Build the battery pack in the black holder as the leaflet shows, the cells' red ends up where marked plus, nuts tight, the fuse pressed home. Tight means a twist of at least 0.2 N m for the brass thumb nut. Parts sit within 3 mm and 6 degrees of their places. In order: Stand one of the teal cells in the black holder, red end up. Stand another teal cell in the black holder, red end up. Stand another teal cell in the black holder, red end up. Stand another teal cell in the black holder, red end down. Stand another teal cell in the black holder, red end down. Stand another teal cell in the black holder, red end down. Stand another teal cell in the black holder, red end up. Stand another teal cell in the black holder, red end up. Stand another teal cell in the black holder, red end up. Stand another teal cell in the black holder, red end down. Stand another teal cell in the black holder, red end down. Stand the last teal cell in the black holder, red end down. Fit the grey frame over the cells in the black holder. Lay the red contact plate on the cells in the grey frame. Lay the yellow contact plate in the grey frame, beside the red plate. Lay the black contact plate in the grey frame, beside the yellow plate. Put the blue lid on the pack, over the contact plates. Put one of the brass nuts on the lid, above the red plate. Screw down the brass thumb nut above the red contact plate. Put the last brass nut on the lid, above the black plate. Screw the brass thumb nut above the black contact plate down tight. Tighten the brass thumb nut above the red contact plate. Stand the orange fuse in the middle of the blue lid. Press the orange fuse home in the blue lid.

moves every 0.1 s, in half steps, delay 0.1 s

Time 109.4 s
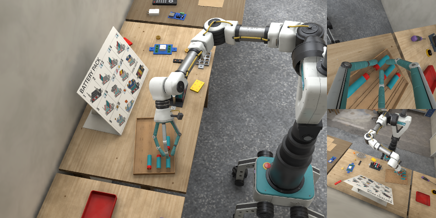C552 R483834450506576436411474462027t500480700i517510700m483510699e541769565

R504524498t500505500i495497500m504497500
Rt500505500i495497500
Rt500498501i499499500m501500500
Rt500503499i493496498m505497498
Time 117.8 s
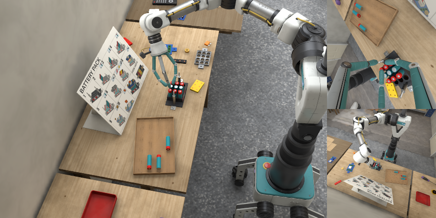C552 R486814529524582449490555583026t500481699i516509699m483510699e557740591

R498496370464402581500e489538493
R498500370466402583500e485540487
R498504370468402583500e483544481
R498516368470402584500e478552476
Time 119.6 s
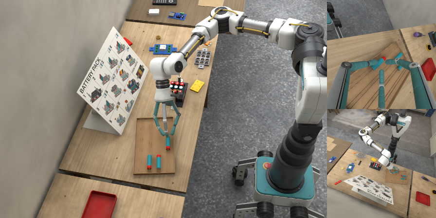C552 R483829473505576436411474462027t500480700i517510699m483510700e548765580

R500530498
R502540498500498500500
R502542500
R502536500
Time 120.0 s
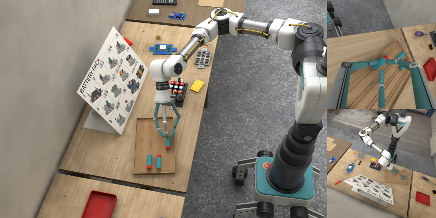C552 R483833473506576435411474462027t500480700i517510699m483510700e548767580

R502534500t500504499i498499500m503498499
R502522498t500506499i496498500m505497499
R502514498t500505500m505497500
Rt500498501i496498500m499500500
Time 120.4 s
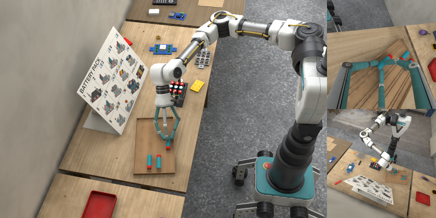C552 R483838474506576435411474461021t500484699i515509699m485509699e549770579

Rt500502499i495497498m503497498
Rt500506498i491495497m508495497
Rm508495497
Rt500506498
Rt500507498i489494497m508494497
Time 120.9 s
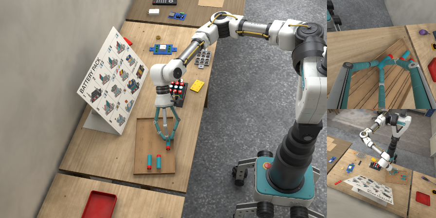C552 R483838473506576435412474462019t500485699i515508699m488508699e549771579

Rt500508497i488494496m509494496
Rt500509497i486493496m511493496
R504492498
R504470498
R502446500502498502500e498468506
R504424504502496504500i492494497m512491495
R505406512501490510500t500509497i497497498m512490495
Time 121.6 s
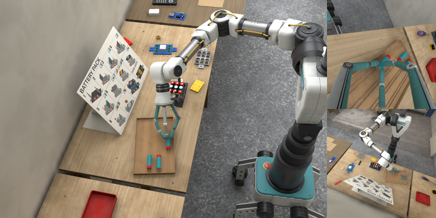C552 R483834474506576435412474461013t500486699i508505697m488509699e549769580

R510390521501482518500t500507498i501500500m509490496
R513380535500470528500t500506498i503502501m506491497
R518378549501460540500i502502501m505490497e525450542
R521396569502444552500i500501501m505489497e538462553
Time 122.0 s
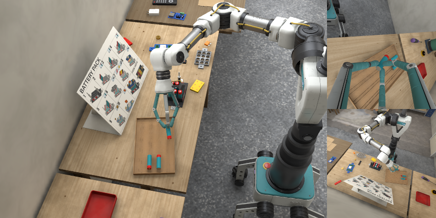C552 R484816478504577436420464452014t500485699i510505698m489509699e550761584

R526426586503430566500t500505499i497499499m504492498e551480562
R531458600506418576500t500506498i496497498m506492497e561500568
R534480608506412580500i498499499m505493498e569512571
R534490610508408582500m505492497e573516569
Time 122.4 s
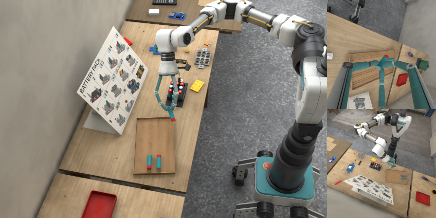C552 R487805492499579438462443427013t500485699i508504697m488508699e558757593

R534496610510406581500t500507498i498499499m507490496e575514565
R534496610512406581500t500508498i496498499m508489496
R534496610514406581500t500509497i495497498m509489495
R534498610516406581500
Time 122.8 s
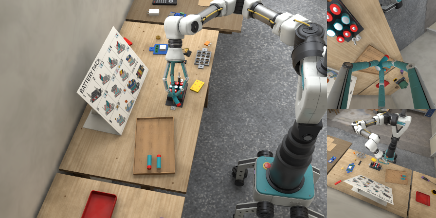C552 R492805511494580441530445422013t500485699i507504697m488508699e570759604

R534498608518404581500
R534498610520404579500i497498499
R534496610522404579500e585500542
R534496606524406574500e587494540
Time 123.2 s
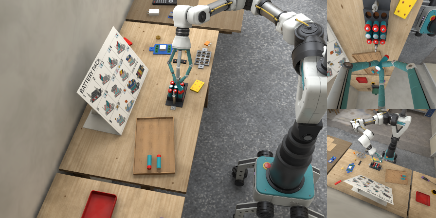C552 R497805529488582444583478450012t500485699i507504697m488508699e584761613

R532498602523410570500
R528498586522422561500
R521498567517438547500
R515498543512458533500
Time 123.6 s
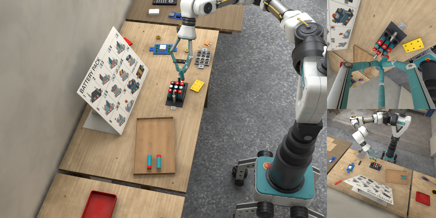C552 R502805546482583447598517494012t500485699i507504697m488508699e597760619

Rt500506499i502500501m506491497
hold
R502496500
Rt500507498m506492497
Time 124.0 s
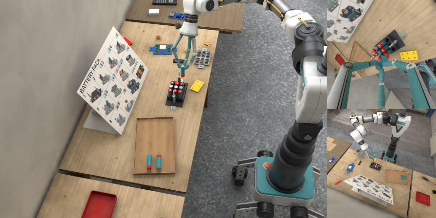C552 R503805550481583447596528508014t500484699i508504697m488507699e602760620

hold
R502500498
R502518496502500500500i499500500
R504538496504500502500
R504558494
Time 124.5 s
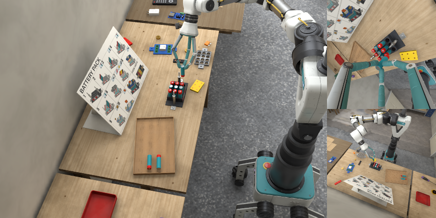C552 R503806550481583448596528509014t500484699i508504698m488508699e602760620

R502568496504500502500
R502568496
R502558498
R502538498
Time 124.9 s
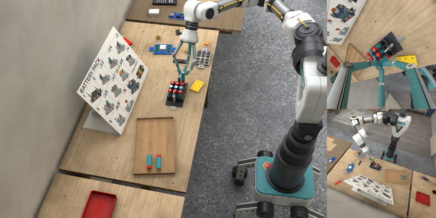C552 R503816550480584449596528509014t500484699i508504698m488508699e602763620

hold
hold
hold
hold
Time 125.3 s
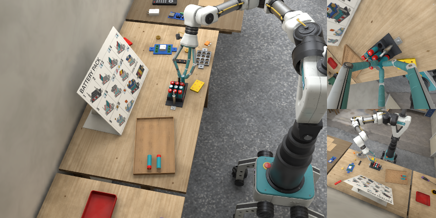C552 R503821550480584449595528509014t500484699i508504698m488508699e603765620

hold
R502502498
R502506498500498500500
R502510498
R502510496
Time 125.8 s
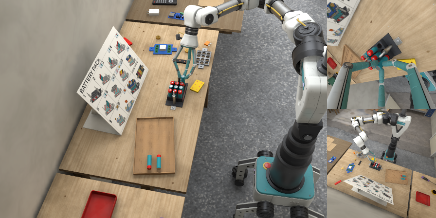C552 R503822550480584449595528510014t500484699i508504698m488508699e603765620

R502510496
R502510498
R502512498e500498500
R502512498
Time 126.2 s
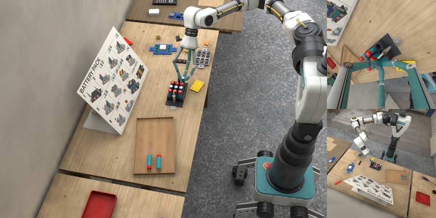C552 R503824550481584449595528510014t500484699i508504698m488508699e603766620

R502512498
R502512498i499500499m505492497
R502512498
R502510498
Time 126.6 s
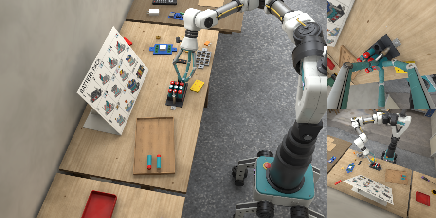C552 R503826550481584449595528510014t500484699i508504697m488508699e603766620

R502506498
hold
hold
hold
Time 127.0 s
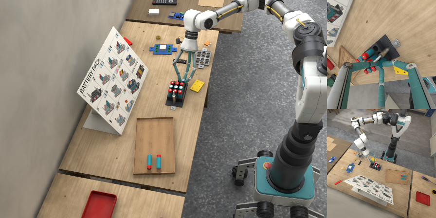C552 R503828550481584449595528510014t500484699i508504697m487508699e603766620

Rt500505498m504494498
Rt500502499m501498499
Rt500499500i501500500m499500500
Rt500498500i502501500m499500500
R502494498m499500500
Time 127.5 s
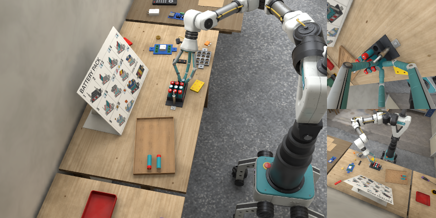C552 R503828550481584449595528510016t500483699i508505697m486509699e603766620

R506474504
R513450507t500498500i502501500m498501500
R532428504
R552416496i504502501
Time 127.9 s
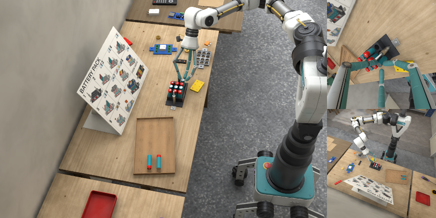C552 R504824551480584449595528510020t500481699i511506697m485509699e604765620

R558422492i505503501m499500500
R551438490i505503502m499500500
R533462492
hold
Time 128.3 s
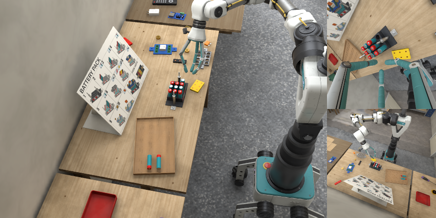C552 R511813550480584449595529510025t500480699i515509698m484510699e610761622

R508492495
R504496496i501501500
hold
hold
B501503500
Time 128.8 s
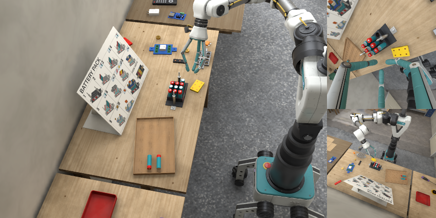C552 R513811550481584449595528510027t500480699i517510699m483510699e611760623

B504513500
B509526500
B513539501
B516549501
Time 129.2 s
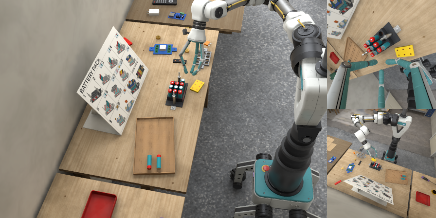C552 R511811547480583449595529510027t500480699i518510699m483510699e608760618

B518555501
B519557501
B519555501
B517549501
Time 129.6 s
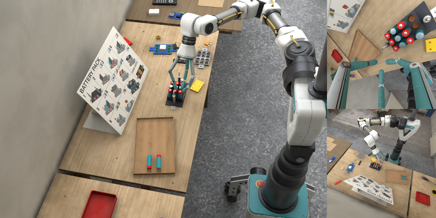C552 R497811519481584449595528511027t500480699i518510699m483510699e596760595

B514540501
B510530500
B506517500
hold
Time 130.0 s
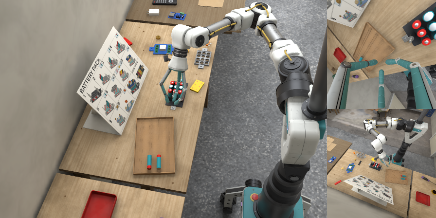C552 R489811503481584449595528511027t500480699i518510699m483510699e588760578

hold
hold
hold
hold
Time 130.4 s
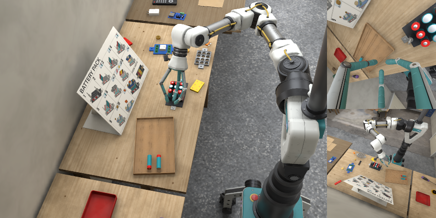C552 R489811505481584449595528510027t500480699i518510699m483510699e587760578

R501496488502500500500
hold
hold
hold
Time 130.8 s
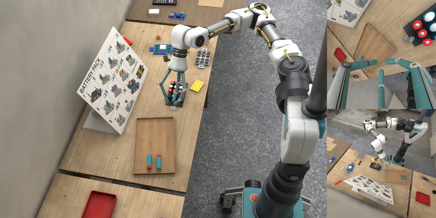C552 R489811504481584449595528511027t500480699i518510699m483510699e587760577

hold
R495502486495516490500
R488506471490534477500
R477514449483558459500
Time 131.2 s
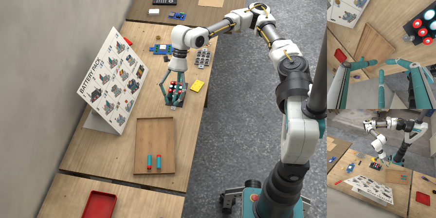C552 R489811503481584449596527509027t500480699i518510699m483510699e586760577

R467520434478578443500
R461524424475592432500
R458524419475600426500e422520473
R458526415477602421500e420518469
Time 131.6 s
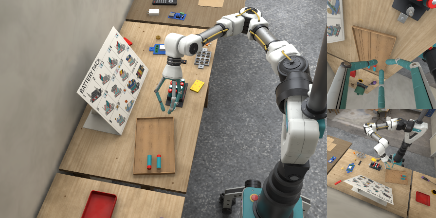C552 R483815493485583446593493464027t500480699i518510699m483510699e577763574

R458526413476604419500e424518467
R458526413478604419500e423516463
R458526413480604417500
R458526415482602417500
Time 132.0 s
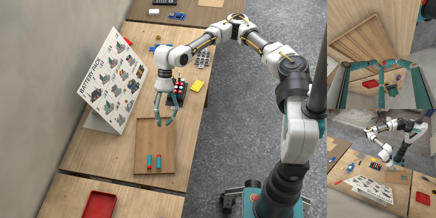C552 R477819479490581443546453425027t500480699i518510699m483510699e563766569

R456526415484602415500
R456526415486602415500
R458526415486600413500e430510449
R460526417488596415500e434506448
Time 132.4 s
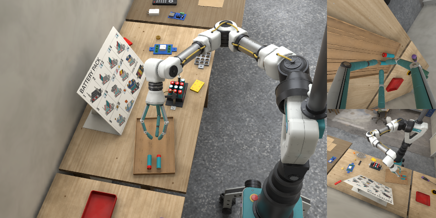C552 R470824465496579439474440424027t500480699i518510699m483510699e551769561

R463524422491590420500
R470518436494574434500
R479514451497556450500
R488506471498534470500
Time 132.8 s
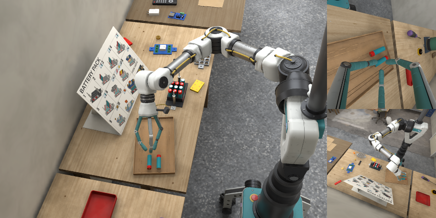C552 R464828453500577436422460452027t500480699i518510699m483510699e540770553

hold
hold
hold
hold
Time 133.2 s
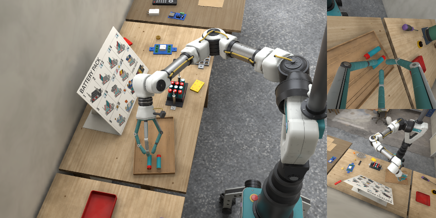C552 R463828451500577436413468461027t500480699i518510699m483510699e538770550

hold
R502514498
R504530498500502500500
R504540496
R504540496
R502536498
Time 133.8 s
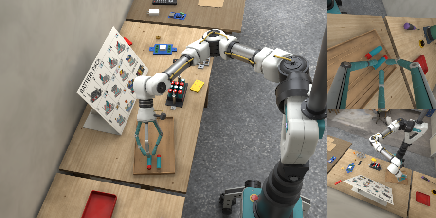C552 R463832450500577436413468462027t500480699i518510699m483510699e538772550

R502532498t500502500i499499500m502499500
R502522498t500504500i497498500m503498500
R502512498m503498500
Rt500504500i497498500m503498500
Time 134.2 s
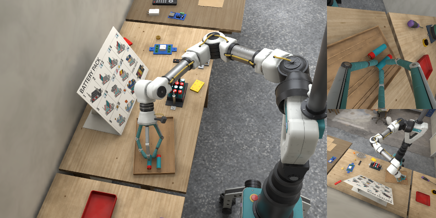C552 R463838450500577436413468462024t500482699i516509699m485509699e538775549

R502502498t500504500i501500500m499500500
Rt500501499i497498499m503498499
Rt500505498i491495497m509495497
Rt500506497i488494496m511493496
Rt500507498i488494496
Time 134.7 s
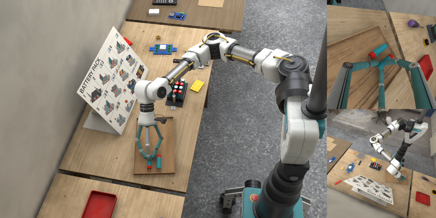C552 R463838450500576436413468462020t500485699i516509699m487508699e539775549

Rt500508498i487493496m511493496
Rm512493496
R502488498
R502466498t500508497e498480506
R504442504502504496500e501468512
R507422516501512492500t500505499i497498500m508494497e505458518
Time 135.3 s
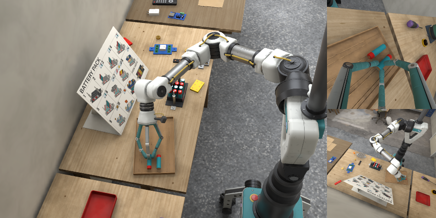C552 R463837450500576435413468462017t500485699i512507698m487508699e538774550

R512410535501526480500t500505499i501500501m508492497e518452529
R518404563502544464500m507491497
R526404584503560452500i499500500m506491497
R529404598502570444500
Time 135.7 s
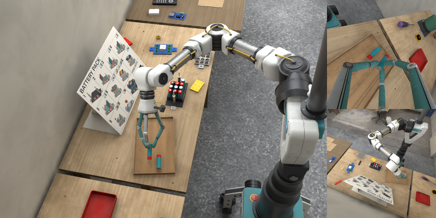C552 R465822457499577436405480478015t500485699i511506698m488509699e541767554

R533412608502578438500
R536422616502584434500e566446550
R536440622501590430500t500506498m506490496e574452549
R537458628501594426500t500508497i497499499m507489495e575460545
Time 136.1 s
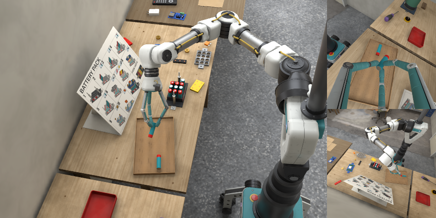C552 R469810473498578438402510515015t500485699i510506698m488508699e551758563

R539476634501598424500t500509497i496499499m509488495e577470541
R539486636501600424500i497498499m510488495
R539492636501602424500
R541496636501602424500m510489495
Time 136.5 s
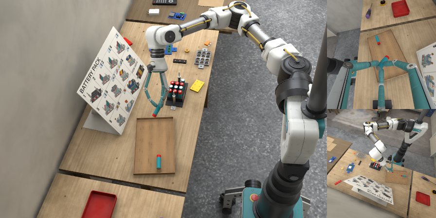C552 R475805498497579439442548566014t500485699i509506698m487507699e563752570

R539498636501602426500
R539498638501602426500
R539496638501604426500i499499499m510488495
R541496636501604426500e547488513
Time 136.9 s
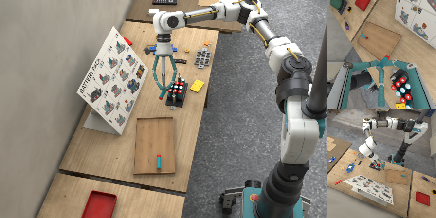C552 R481805521496581441510559580014t500485699i509505698m487507699e575750574

R541496634501602430500e543488511
R539496630499600432500e533488508
R534496614500588442500t499509497i500499500
R526496588501570454500
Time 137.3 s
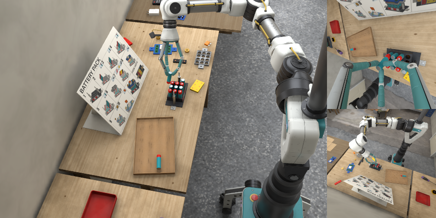C552 R487805543495582443572543555015t500485699i510506697m487507699e582748576

R518496557500546468500
R512498529501526482500t499505498i502501501m507492497
hold
Rt499507498m508491496
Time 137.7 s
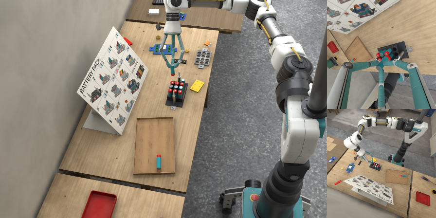C552 R490805553495583444590528534016t500485698i511506698m487507699e585747577

R502496498t500505499i498499499m506495498
Rt500503499i499500499m505496498
Ri501501500m504495498
Rt500505499i500500501m505493498
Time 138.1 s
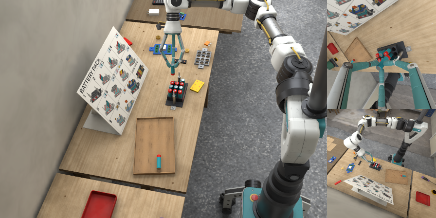C552 R490805553495583444590528533016t500485699i511506698m487508699e585747577

R502496496t500504499i499500500m504495498
hold
hold
R500516494i501500500m504494498
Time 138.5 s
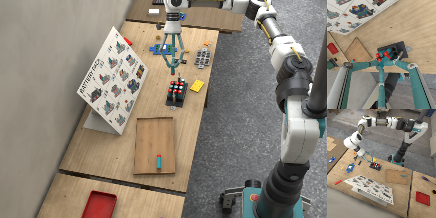C552 R490805553495583444590528533016t500485699i511507698m487508699e585747577

R500536494498500498500t500505499i499499500m505493498
R502558494m505494498
R500566496t500504499m504495499
R502566498i501500500m504494498
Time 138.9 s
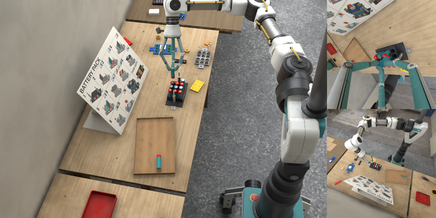C552 R490810553496583444590527533016t500485699i511506698m487508699e584748577

R502556498t500505498i499499499m505493497
R504536498t500506498i496498498m507492497
Rt500503499i501501500m503495498
Rt500504499i500500501m504494498
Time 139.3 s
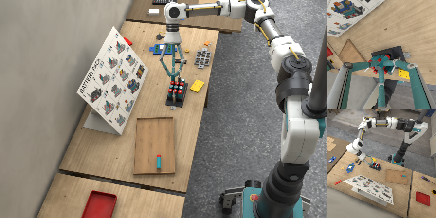C552 R490820553496582443590527533015t500485699i510506697m487508699e584751577

Rt500506498i499499500m506493497
Rt500505499m505494498
Rt500503499i501501500m504495498
R502496498502500500500t500505499i499500500m505493498
